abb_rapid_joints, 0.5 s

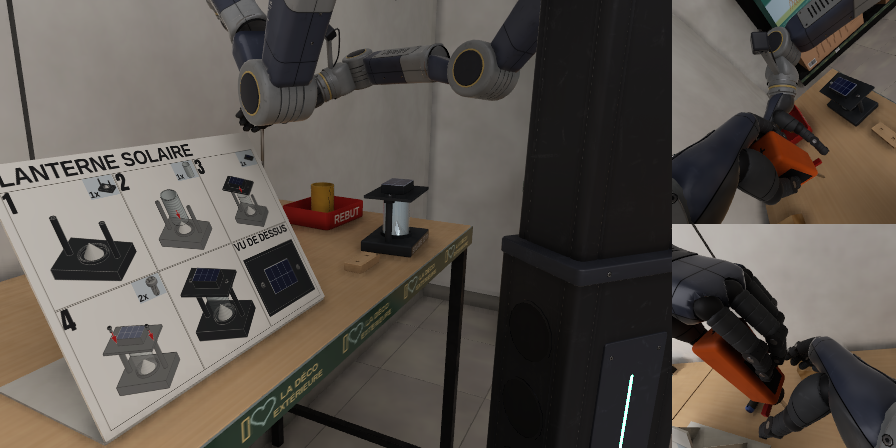R joints -25 49 8 39 59 -68 -12, 532 205 278, -54 68 -50, 79 62 0, 90, tips 15 -6 124, 21 99 125, 4 99 125, -13 100 122, -28 99 105. L joints 11 40 5 91 34 -113 -52, 516 209 337, 0 0 -100, -57 82 0, 36, tips 15 -20 125, 22 -71 125, 4 -71 125, -12 -65 121, -28 -67 109. Torso joints 806. Base. Camera -513 434 352, 91 -33 -26, -34 -94 0
T_ROB_R: MoveAbsJ [-25.5,49.0,8.0,38.8,59.3,-67.6,-12.0], vmax, fine, tool0;
T_ROB_R: g_MoveTo 90.3;
T_ROB_R: Set_thumb [14.6,-6.1,124.4];
T_ROB_R: Set_index [20.8,99.3,125.3];
T_ROB_R: Set_middle [4.0,99.1,125.2];
T_ROB_R: Set_ring [-12.6,99.8,121.9];
T_ROB_R: Set_little [-28.0,99.4,105.0];
T_ROB_L: MoveAbsJ [10.9,40.2,5.1,91.0,34.0,-112.7,-51.8], vmax, fine, tool0;
T_ROB_L: g_MoveTo 36.0;
T_ROB_L: Set_thumb [14.8,-20.0,124.6];
T_ROB_L: Set_index [21.6,-71.2,125.2];
T_ROB_L: Set_middle [3.9,-70.8,125.1];
T_ROB_L: Set_ring [-12.3,-64.7,121.5];
T_ROB_L: Set_little [-27.6,-67.0,109.1];
Set_torso [805.7];
Set_base [0.0,0.0,0.0];

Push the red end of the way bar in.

T_ROB_R: MoveAbsJ [-26.2,55.3,8.4,26.8,60.5,-64.9,-17.2], vmax, fine, tool0;
T_ROB_R: g_MoveTo 89.7;
T_ROB_R: Set_thumb [14.7,-6.1,124.4];
T_ROB_R: Set_middle [4.0,99.2,125.2];
T_ROB_R: Set_ring [-12.6,99.4,121.8];
T_ROB_R: Set_little [-27.9,99.3,105.0];
T_ROB_L: MoveAbsJ [10.7,40.1,5.1,91.6,34.1,-113.0,-51.4], vmax, fine, tool0;
T_ROB_L: g_MoveTo 20.7;
T_ROB_L: Set_thumb [17.4,-52.9,114.6];
T_ROB_L: Set_index [21.6,-51.9,119.5];
T_ROB_L: Set_middle [4.7,-60.1,121.4];
T_ROB_L: Set_ring [-12.2,-64.5,121.5];
T_ROB_L: Set_little [-27.4,-67.5,109.0];
